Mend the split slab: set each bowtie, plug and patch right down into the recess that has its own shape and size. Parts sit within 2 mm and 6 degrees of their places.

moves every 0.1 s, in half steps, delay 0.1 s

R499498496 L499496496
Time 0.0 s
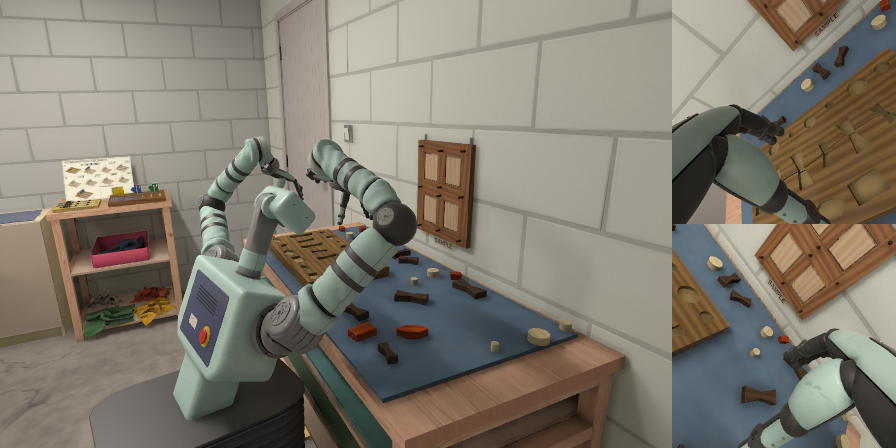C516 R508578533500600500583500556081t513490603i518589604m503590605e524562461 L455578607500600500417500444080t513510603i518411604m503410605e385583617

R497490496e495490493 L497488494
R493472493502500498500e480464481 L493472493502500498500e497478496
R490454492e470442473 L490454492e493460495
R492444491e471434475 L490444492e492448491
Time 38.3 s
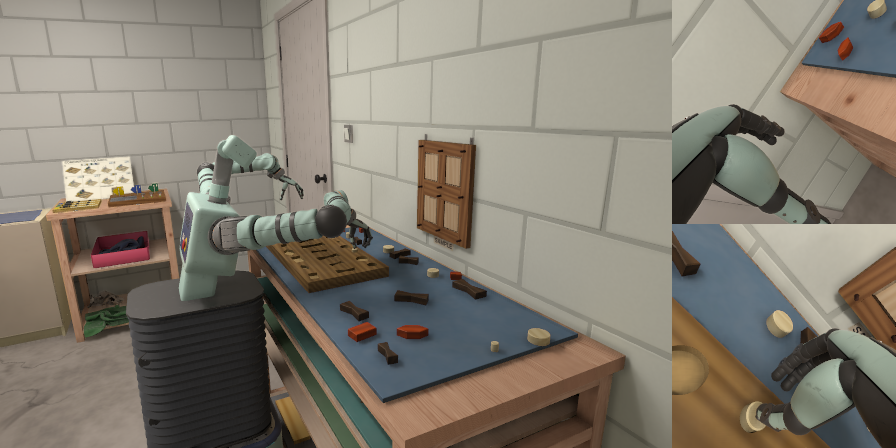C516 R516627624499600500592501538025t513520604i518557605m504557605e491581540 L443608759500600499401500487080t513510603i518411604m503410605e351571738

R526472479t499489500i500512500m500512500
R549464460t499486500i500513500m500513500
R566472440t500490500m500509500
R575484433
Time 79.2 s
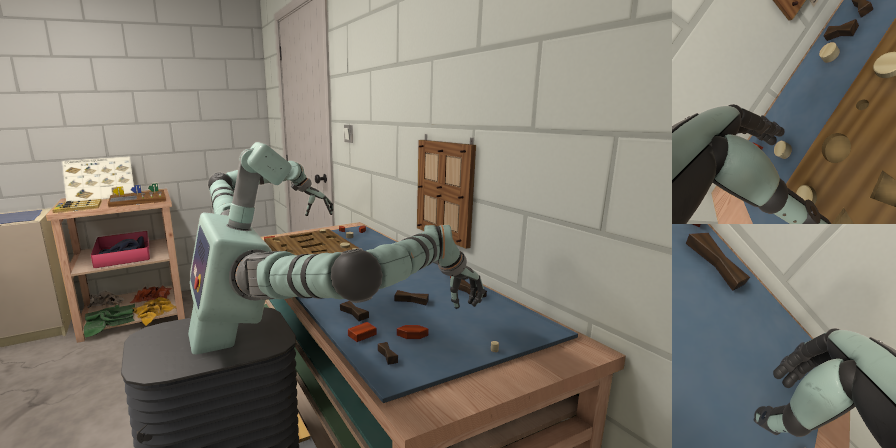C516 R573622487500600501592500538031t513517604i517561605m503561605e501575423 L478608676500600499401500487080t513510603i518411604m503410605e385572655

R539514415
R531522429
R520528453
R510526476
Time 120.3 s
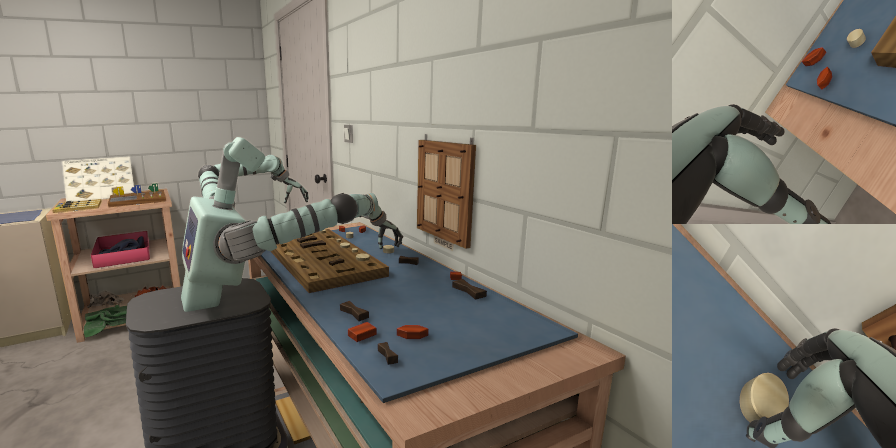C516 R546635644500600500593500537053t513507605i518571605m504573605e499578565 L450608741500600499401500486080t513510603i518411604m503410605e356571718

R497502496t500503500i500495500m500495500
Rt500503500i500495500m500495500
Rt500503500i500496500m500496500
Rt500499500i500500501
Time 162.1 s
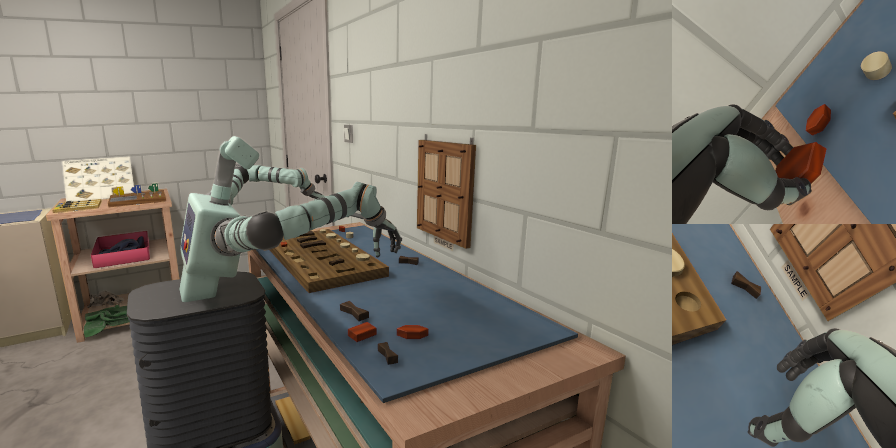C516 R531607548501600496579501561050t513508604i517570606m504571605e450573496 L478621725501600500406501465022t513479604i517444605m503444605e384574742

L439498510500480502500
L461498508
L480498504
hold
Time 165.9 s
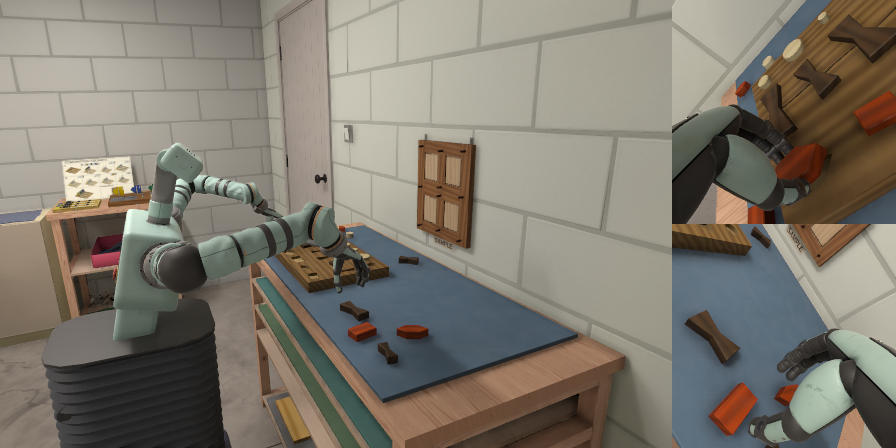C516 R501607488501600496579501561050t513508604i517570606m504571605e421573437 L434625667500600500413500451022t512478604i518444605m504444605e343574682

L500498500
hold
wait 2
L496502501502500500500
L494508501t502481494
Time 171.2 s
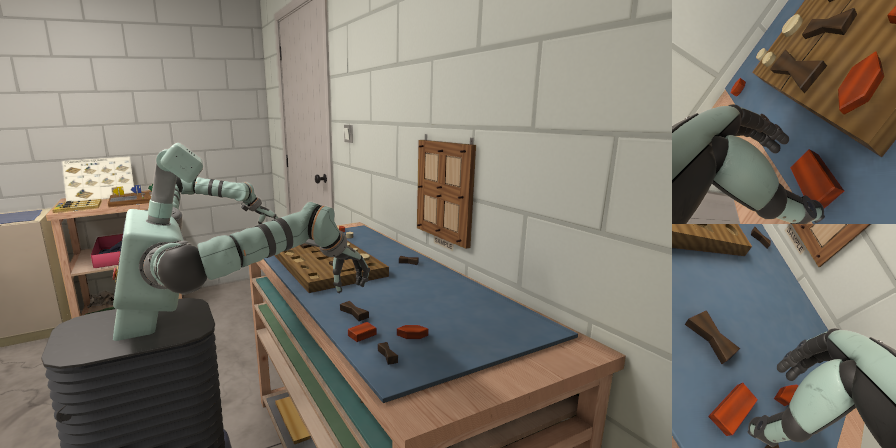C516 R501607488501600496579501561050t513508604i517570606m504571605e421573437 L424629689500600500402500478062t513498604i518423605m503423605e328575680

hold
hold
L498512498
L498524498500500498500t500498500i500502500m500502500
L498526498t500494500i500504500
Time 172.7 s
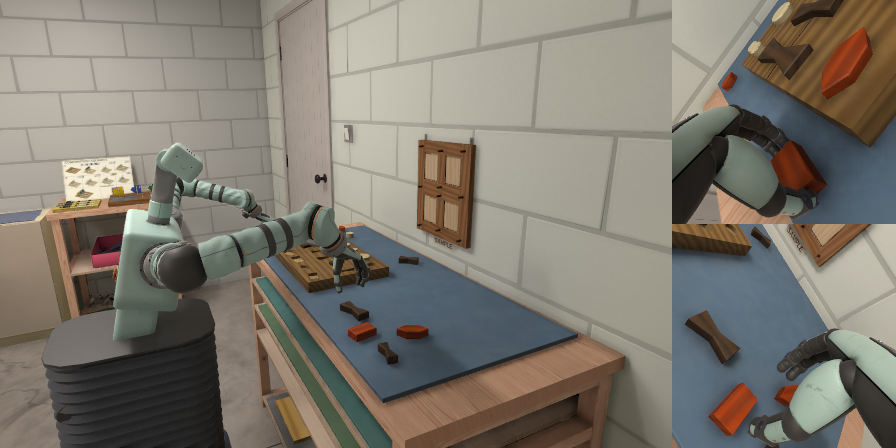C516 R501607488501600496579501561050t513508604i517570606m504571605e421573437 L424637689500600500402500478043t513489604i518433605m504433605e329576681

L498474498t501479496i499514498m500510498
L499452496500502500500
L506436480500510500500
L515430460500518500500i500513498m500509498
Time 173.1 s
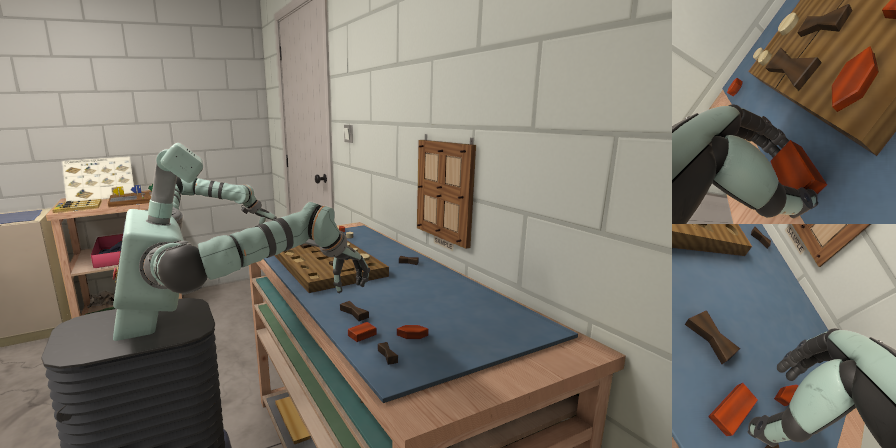C516 R501607488501600496579501561050t513508604i517570606m504571605e421573437 L425630688500600500402500480042t513489604i517434605m503434605e328575681

L526452434500526500500
L536480412500532500500t500480497i500511499m501508499
L539494405500534500500t500481497e553498508
L539498405498534500500t500482497i500510498m500507498e558498507
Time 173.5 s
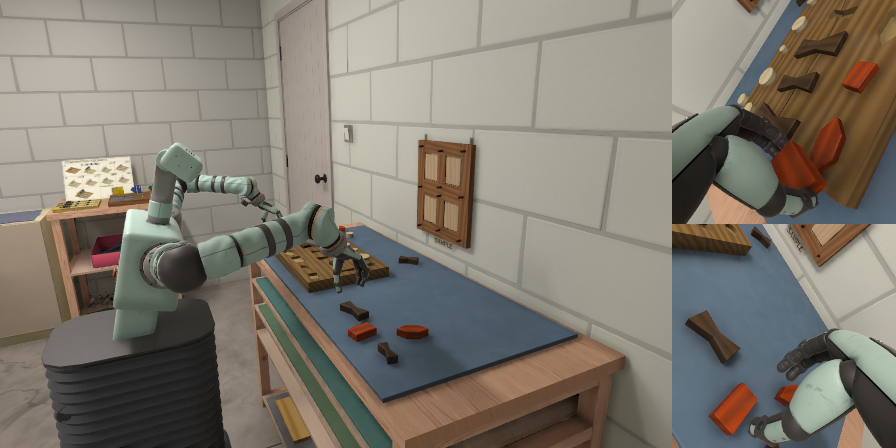C516 R501607488501600496579501561050t513508604i517570606m504571605e421573437 L431622673500600500400500501042t513489604i518434605m504434606e333574681

L538496403498534500500t501484497i500510498e564502506
L538498403500534498500t501485498i500509499m500507498e570502503
L539496405500532498500i500508499e573498498
L539496405498532500500t501482498i500510499
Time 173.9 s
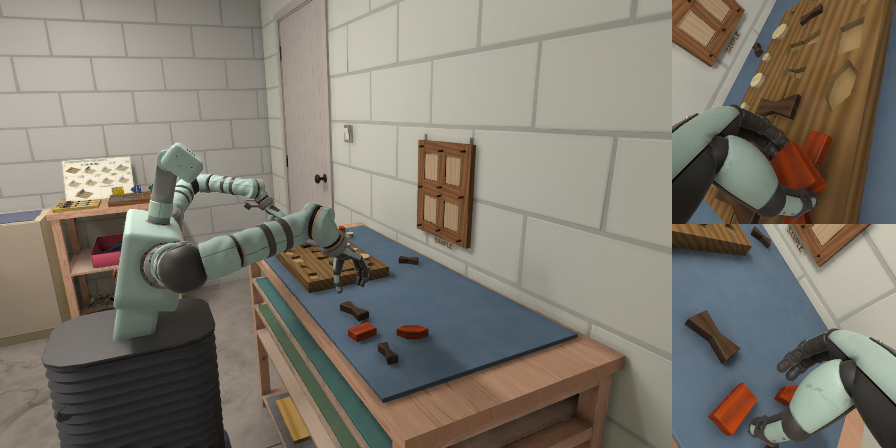C516 R501607488501600496579501561050t513508604i517570606m504571605e421573437 L440622651500600500404500527042t513489604i518434605m503434605e347574682

L539498405498534500500t501481497
L539498405500534498500i499511498m500508498
L537498405500534498500
L537496405498534498500
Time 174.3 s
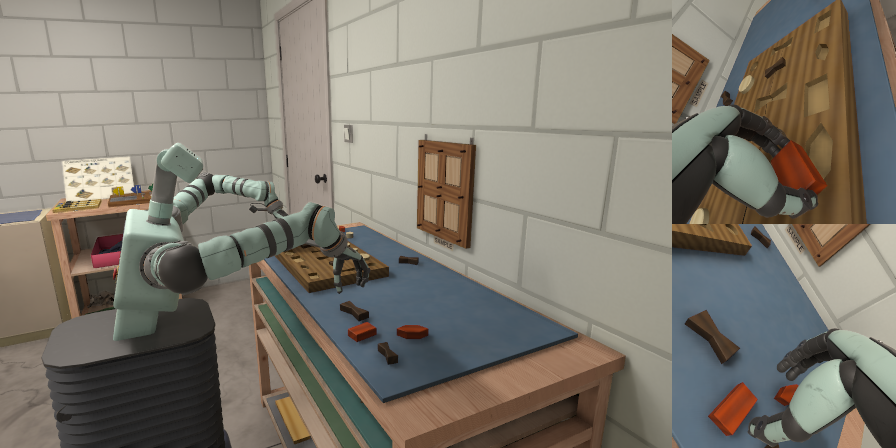C516 R501607488501600496579501561050t513508604i517570606m504571605e421573437 L449622630500600500414500551042t513489604i518434605m503434605e364575680

L537496405498532498500
L537498405500532498500
L539498405500534498500e586508451
L539496405500534500500
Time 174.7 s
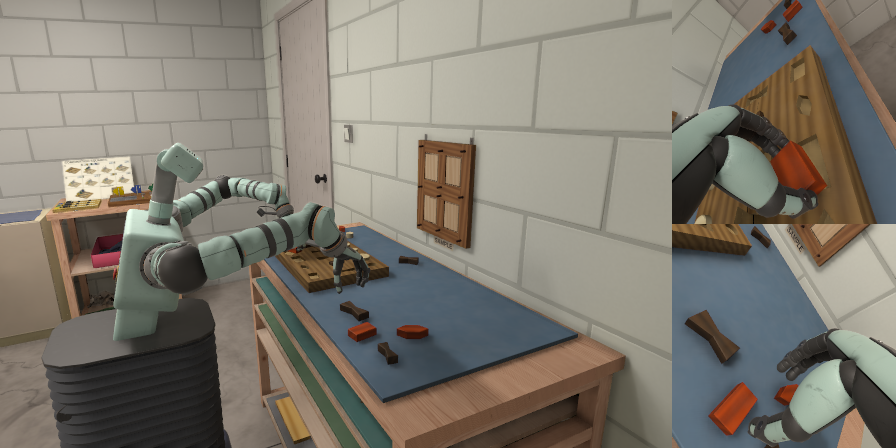C516 R501607488501600496579501561050t513508604i517570606m504571605e421573436 L458622608500600500430500571042t513489604i517434605m503434605e383577673

L537496405500534500500
L537496405498534498500
L537498407498532498500
L537500409500532498500
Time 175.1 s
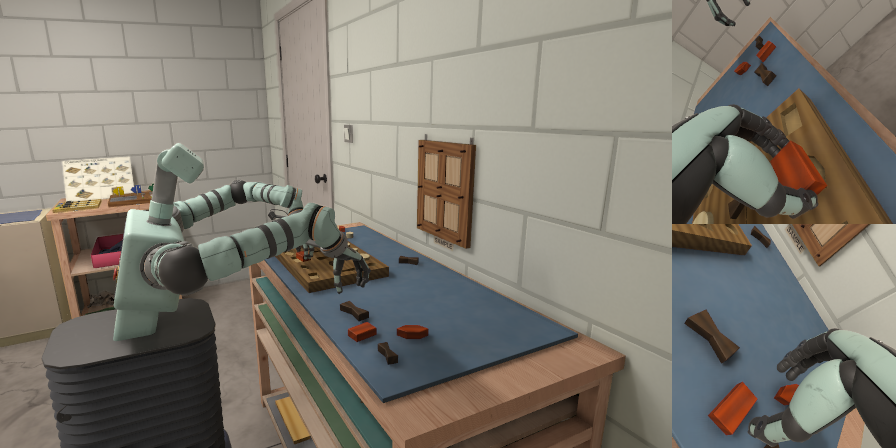C516 R501607488501600496579501561050t513508604i517570606m504571605e421574436 L467622587499600500451500587042t513489604i517434605m503434605e402579659

L534504414500530498500
L528508425500526498500
L519514450500518498500
L509516474500508498500
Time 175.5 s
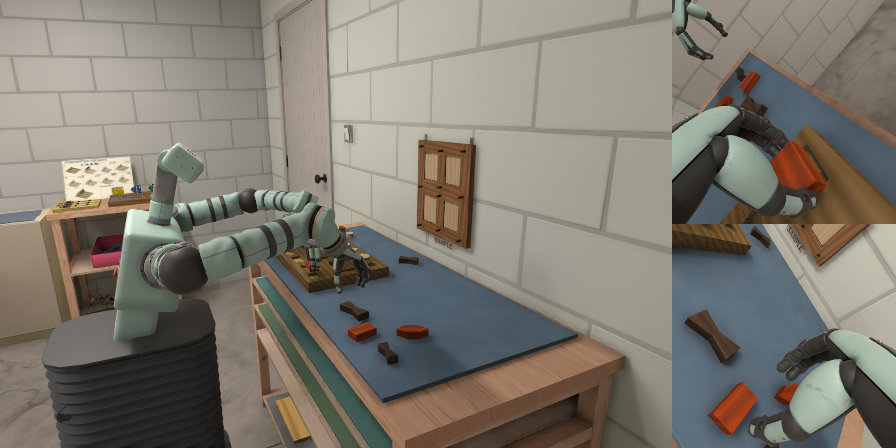C516 R501608488501600496579501561050t513508604i517570606m504571605e421574436 L475624568499600500471500596042t513489604i517434605m503434605e415585640

L502508491
hold
hold
hold
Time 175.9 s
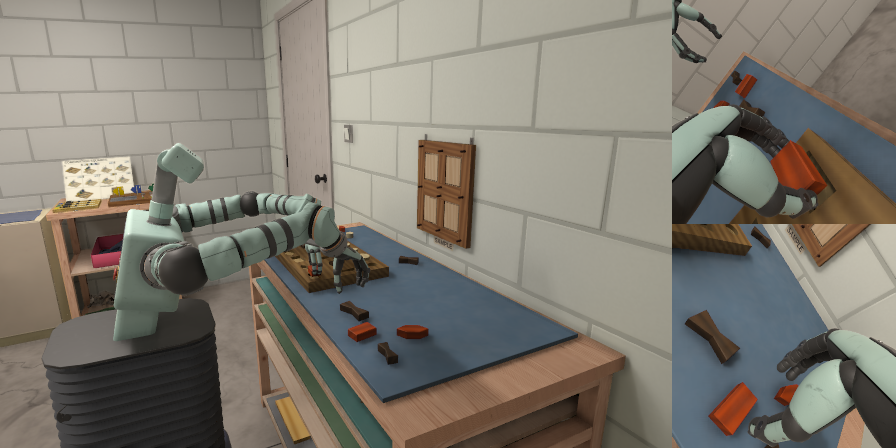C516 R501607488501600496579501561050t513508604i517570606m504571605e421574436 L476626566499600500473500596042t513489604i517434605m503434605e417587636

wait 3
L496496503
hold
hold
L494504503498502500500
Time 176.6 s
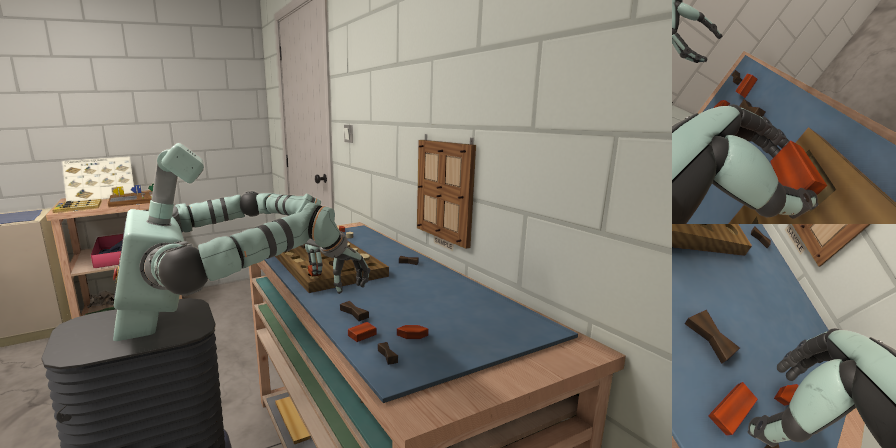C516 R501607488501600496579501561050t513508604i517570606m504571605e421574436 L476626566500600500473500596042t513489604i517434605m503434605e416587636

L493508505498504500500
L494508503
L496506501e501500496
L496506501
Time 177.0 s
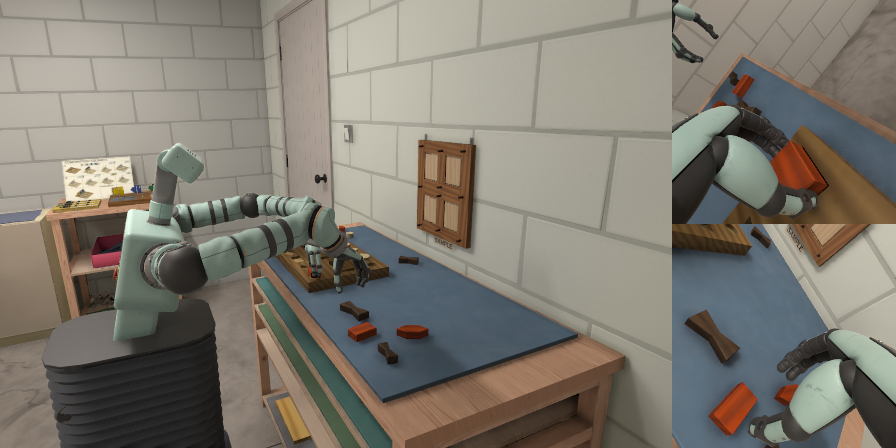C516 R501607488501600496579501561050t513508604i517570606m504571605e421574436 L476628567499600499475501597042t513489604i517434605m503434605e416588637

L496506501
L496508501
L498510502
hold
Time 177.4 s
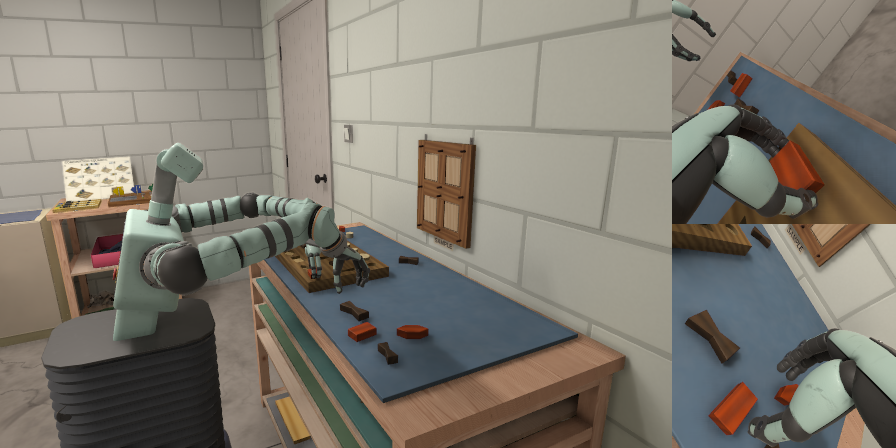C516 R501607488501600496579501561050t513508604i517570606m504571605e421573436 L475630567499600499474501597042t513489604i517434605m503434605e416588637

hold
Lt501480497
hold
Lt500484498i500509499m500506499
L496502503t500495500i500503500m500502500
L498500502t500501500i500499500m500499500
L498496500t500501500i500499500m500499500
L496490501t500502500i500498500m500498500
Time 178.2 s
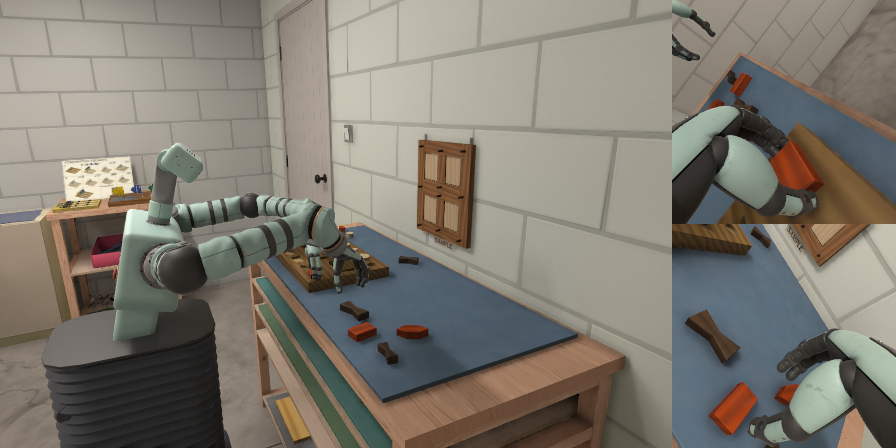C516 R501608488501600496579501561050t513508604i517570606m504571605e421573437 L476630567499600499475501597044t513490605i517433605m503434605e416589637

L496480503t500502500i500498500m500498500
L496472501t500499500i500503500m500503500
L496476499t500499500i500509500m500507500
L498484500500498498500t500493500i500504500m500502500
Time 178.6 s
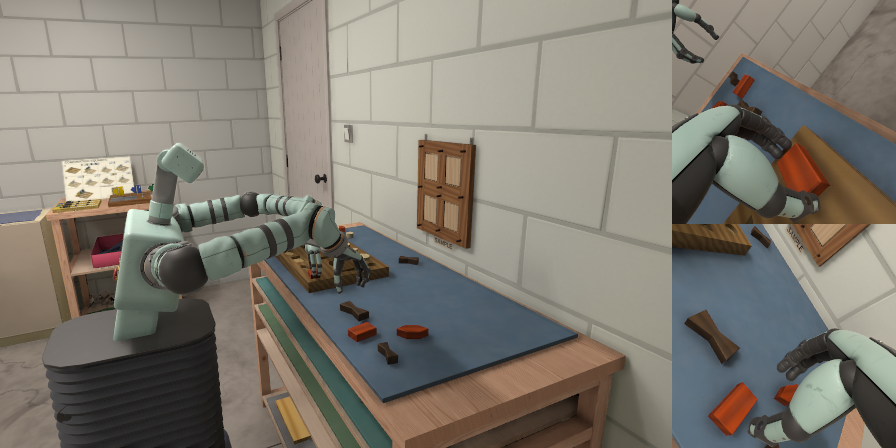C516 R501607488501600496579501561050t513508604i517570606m504571605e421573436 L476626567499600499475501597047t513492604i517432605m503432605e416587637

Lt501476496i500512498m500506499
L496496503502498500500t500496500i500503500m500504500
L496498501t500497500i500503500m500505500
Lt500497500i500502500m500501500
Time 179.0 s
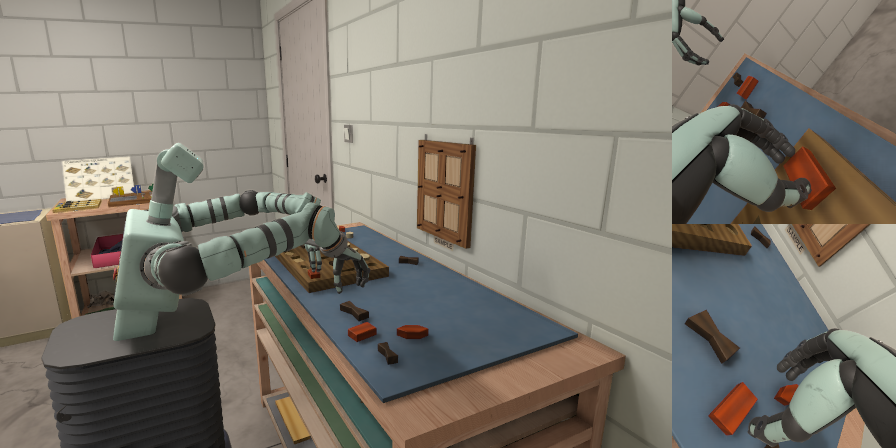C516 R501607488501600496579501561050t513508604i517570606m504571605e421573436 L476625567500600500473500596024t513478603i517443604m503439605e416586637

L496498501t501479494i500512496m500505498
L496500501t500501500i500499500m501500500
L498504500t500493498i500505499m500505499
L498510500t499510503i500493502m500499501
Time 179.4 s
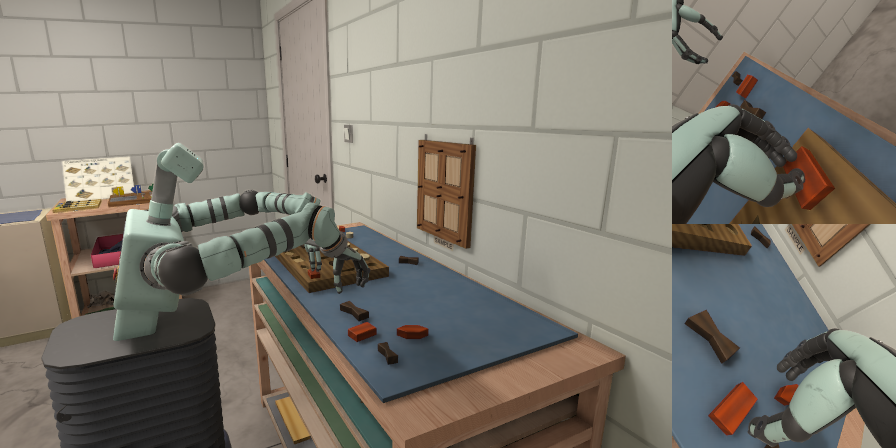C516 R501607488501600496579501561050t513508604i517570606m504571605e421573436 L476625567500600500473500596011t513470602i517449603m503443604e416586637

L496512503
L496514503
L498516502t500507501i500497501m500498501
L498520502500500500500t500507501i501497501
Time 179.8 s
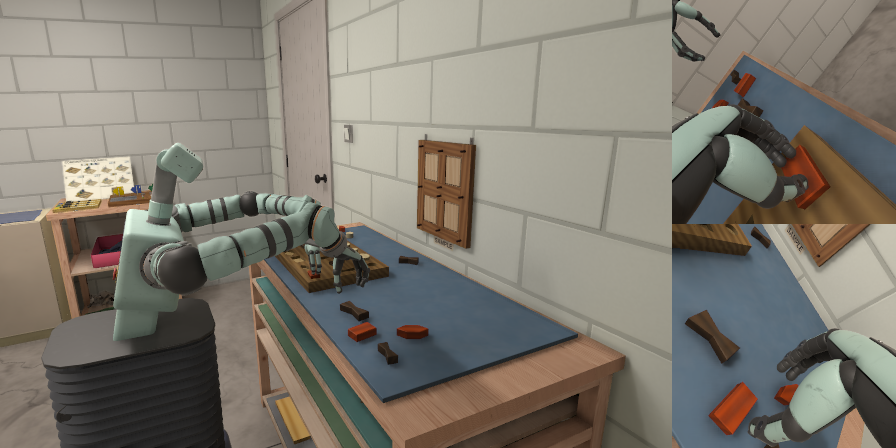C516 R501607488501600496579501561050t513508604i517570606m504571605e421573436 L476627567500600500473500596019t513475604i517444605m503443605e416587637

L500524502t500508501
L501526504t500508502i501496501m500498501
Lt500508502i501495501
Lt500509503i501494502
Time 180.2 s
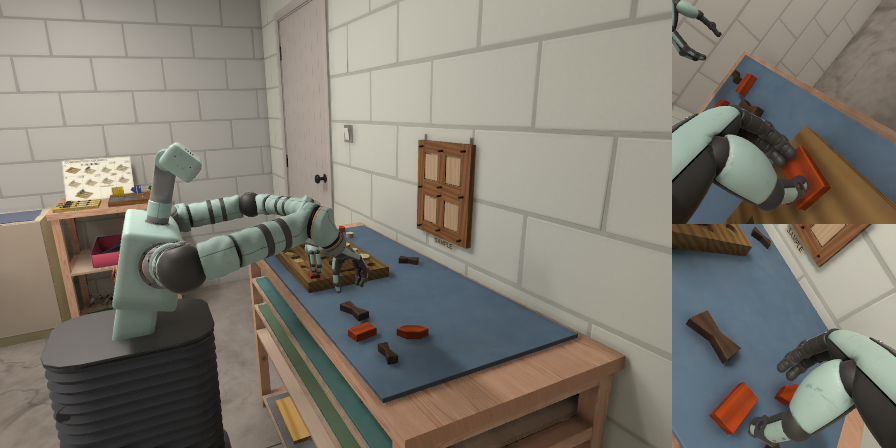C516 R501607488501600496579501561050t513508604i517570606m504571605e421573437 L476627567500600499473501596019t513476603i518445604m504443605e416588637

Lm500497502
Lt500511503
L498524502t500515501i500491501m500495501
L498504502t500522501i500484501m500488501
L499480504t501531499i500476499m500481500
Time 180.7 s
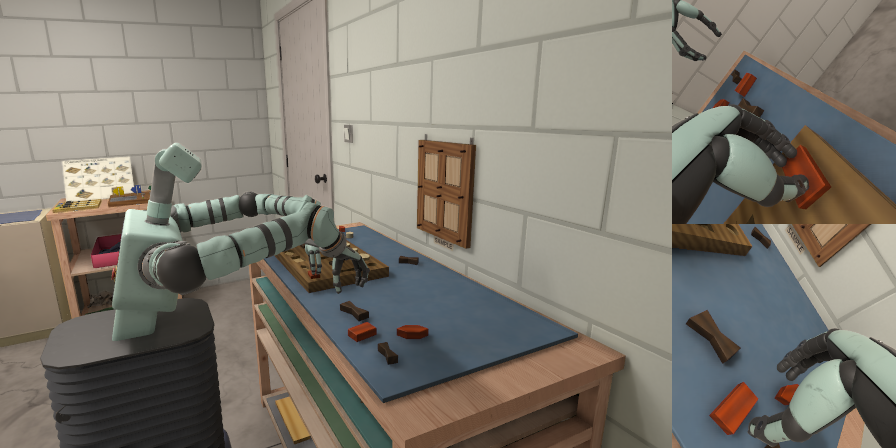C516 R501607488501600496579501561050t513508604i517570606m504571605e422573437 L476627567500600499473501596019t513475604i518444605m504443605e416588637

L499466504t501533496i500475498m500476499
L494462501t500515498i500485499m500481499
L492474500t499506500i500492500m500488500
Lt499499501m500495500
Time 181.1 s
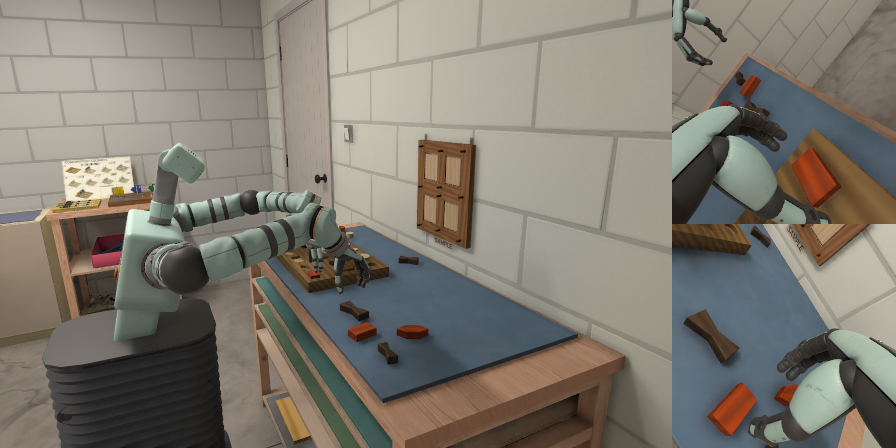C516 R502608488501600496579501561050t513508604i517570606m504571605e421574436 L476622567500600500473500596079t514509603i518416605m504418605e416585637

hold
Lt500498501
hold
hold
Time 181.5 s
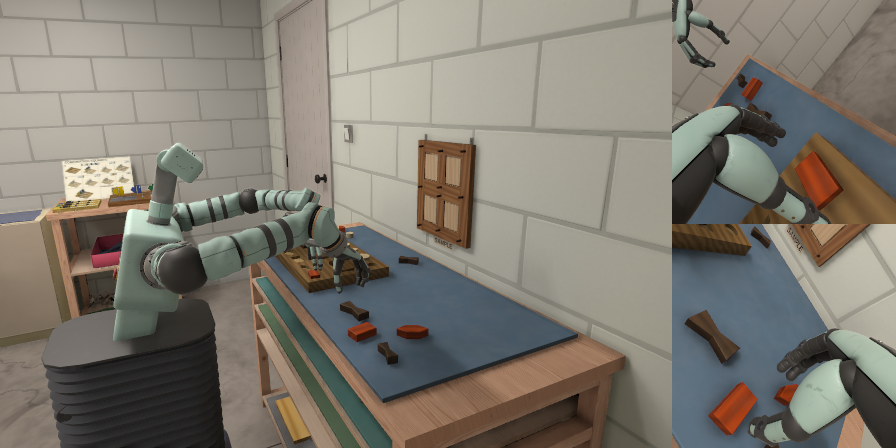C516 R501607488501600496579501561050t513508604i517570606m504571605e421573436 L476621567500600500473500596080t513509604i518414605m503413605e416584637

B503498500
B510493500
B521486500
B532480501
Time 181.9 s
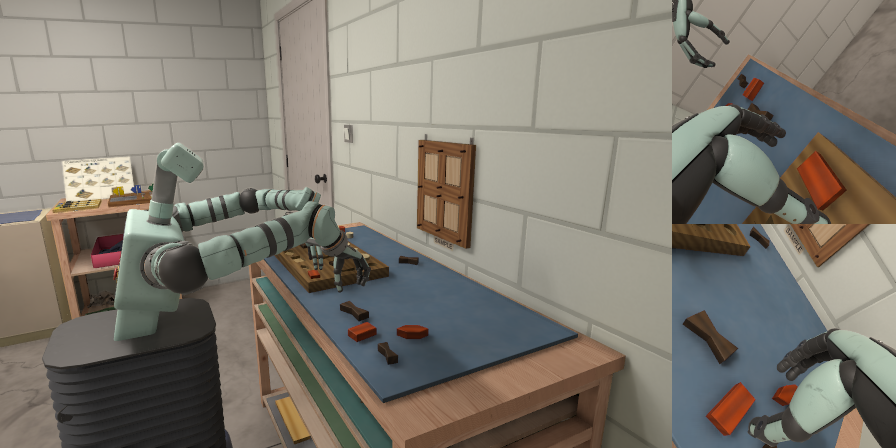C516 R502606488502600496579501561050t513508604i517570606m504571605e423573436 L477620567501600500473501596080t513508604i518414605m503413605e418584636

B540474501
B546470501
B550467501
B551467501
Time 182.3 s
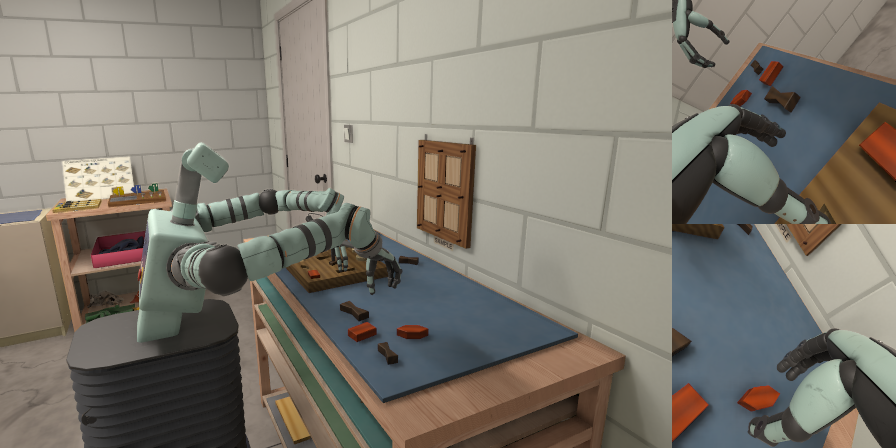C516 R524608485501600496579502562050t513508604i517570606m504571605e444573433 L498621564500600500473500596080t513508604i518414605m503413605e438585632

B550468501
B546470501
B539474501
B531480500
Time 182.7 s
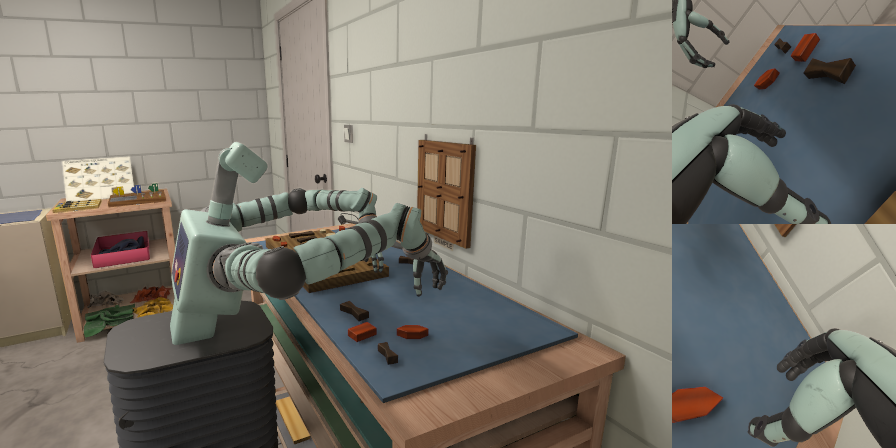C516 R550608480501600496579501562050t513508604i517570606m504571605e470573428 L524621559500600500472500596080t513508604i518414605m503413605e463584629

B521486500
B510493500
hold
hold
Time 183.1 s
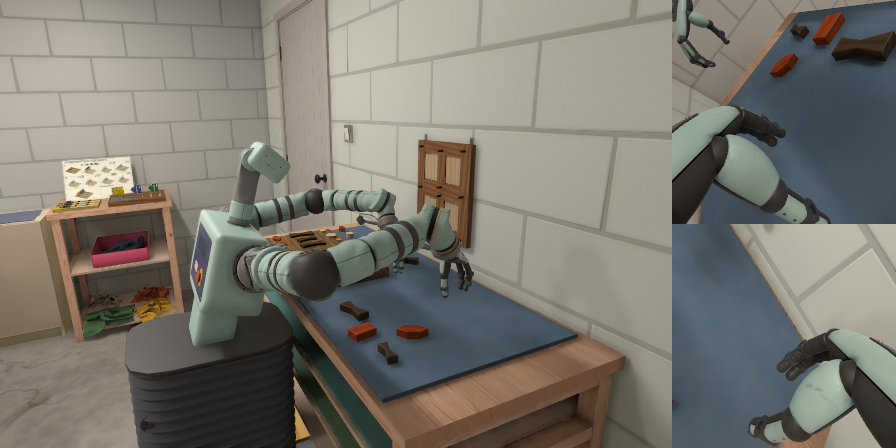C516 R562608478501600496579502562050t513508604i517570606m504571605e481574426 L536621557500600500472500596080t513508604i518414605m503413605e475584627

hold
hold
hold
hold
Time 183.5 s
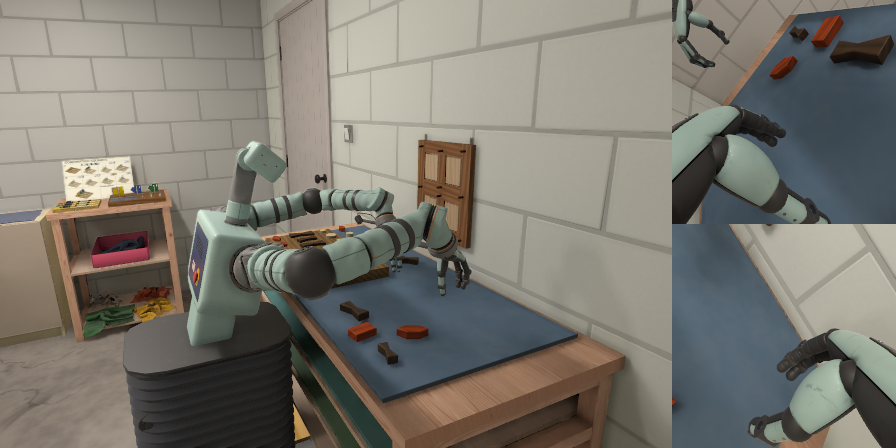C516 R561607478501600496579501562050t513508604i517570606m504571605e481573426 L535621557500600500472500596080t513508604i518414605m503413605e475584627

hold
hold
hold
L505498517500492500500
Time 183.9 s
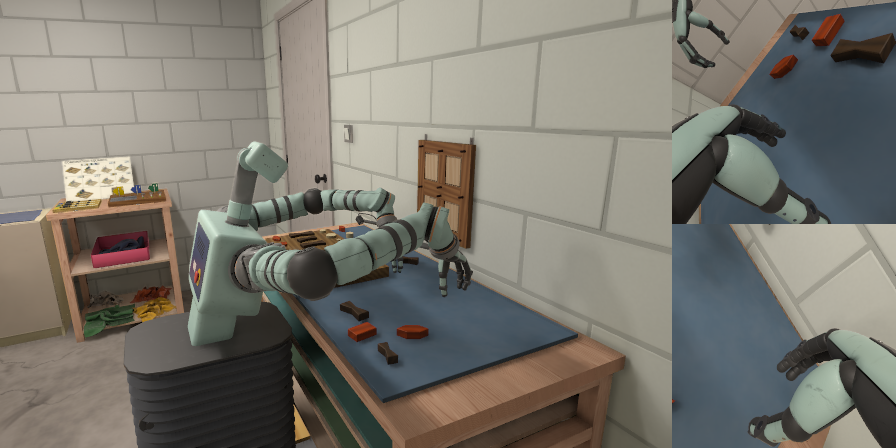C516 R561607478501600496579501562050t513508604i517570606m504571605e481573426 L535621557500600500472500596080t513508604i518414605m503413605e475584627

L513500536500484500500
L521500555500474500500
L527500568500468500500
L531500577500464500500
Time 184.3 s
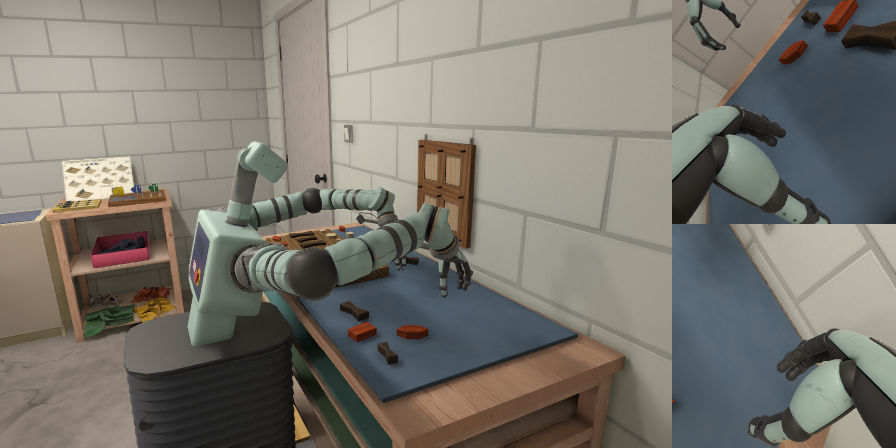C516 R561608478501600496579501562050t513508604i517570606m504571605e481573426 L539621564500600500461500592080t513508604i518414605m503413605e473584630

L531500577500464500500
L531498576500464498500
L531498576502464498500
L531498577502464500500e494490509
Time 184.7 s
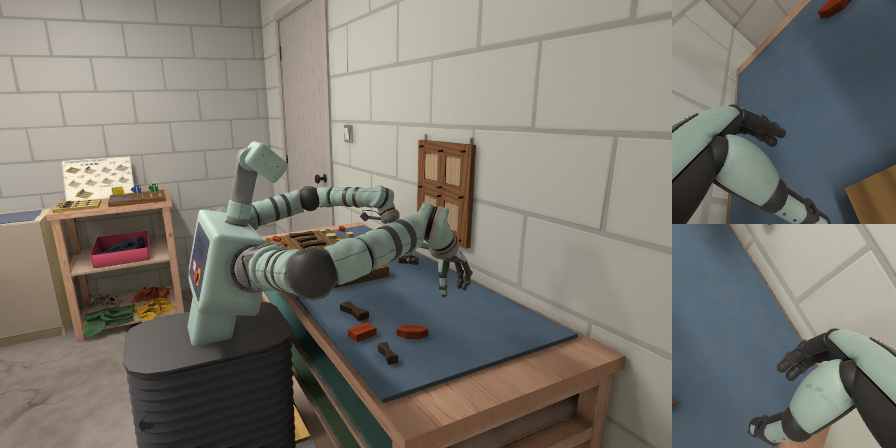C516 R561607478501600496579501562050t513508604i517570606m504571605e481573426 L546622581500600499437501578080t513508604i518414605m503413605e470583637

L531498577502462500500
L531502576500462500500
L531506574500464500500
L527514566502468498500
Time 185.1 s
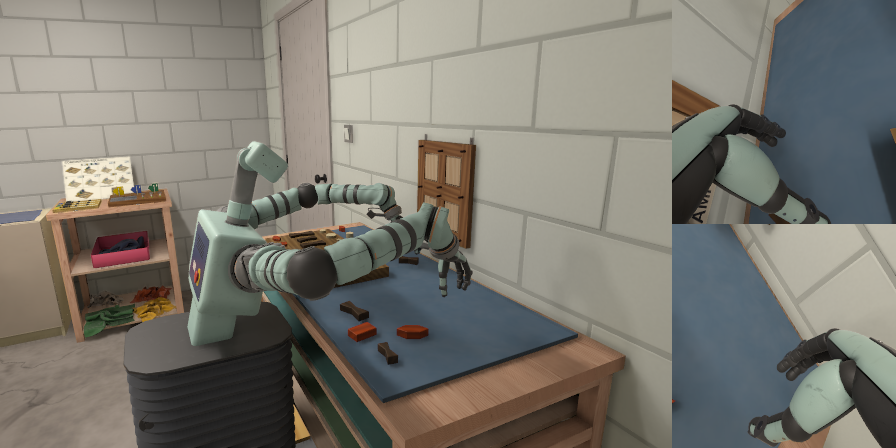C516 R561607478501600496579501562050t513508604i517570606m504571605e481573426 L554623598499600500418500557080t513508604i518414605m503413605e468582640

L523522557502472498500
L513524536500480500500
L503524518500490500500
L499512506
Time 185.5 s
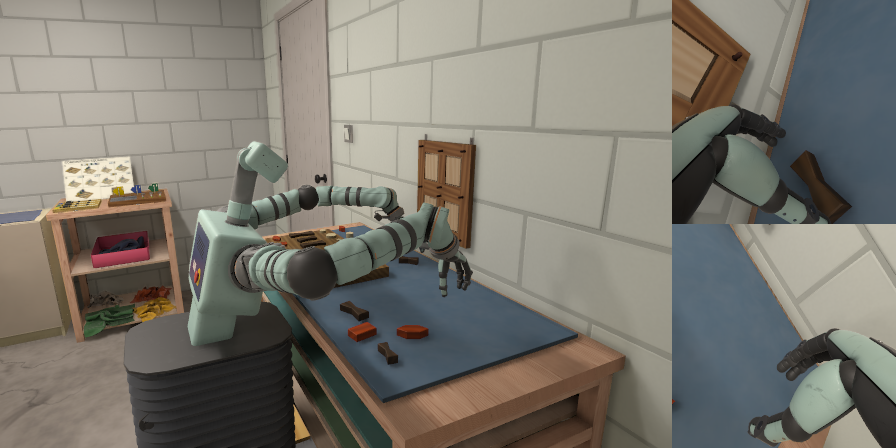C516 R561607478501600496579501562050t513508604i517570606m504571605e481573426 L560628610499600499408500539080t513508604i518414605m503413605e468584640

hold
hold
hold
hold
L496510501
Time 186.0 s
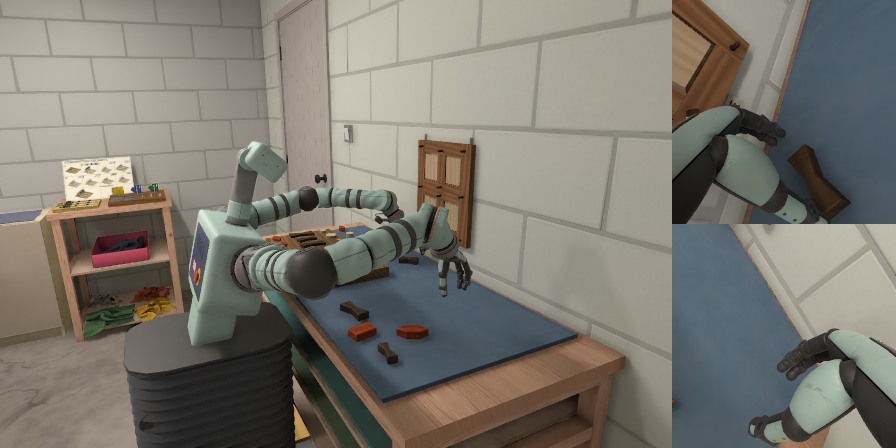C516 R561607478501600496579501562050t513508604i517570606m504571605e481573426 L560630611500600500407500537080t513508604i518414605m503413605e468585640

L494522501t500498500i500502500m500502500
L494526501500498500500
L496522501t500496500i500503500m500503500
L496514499t500494500i500506500m500507500
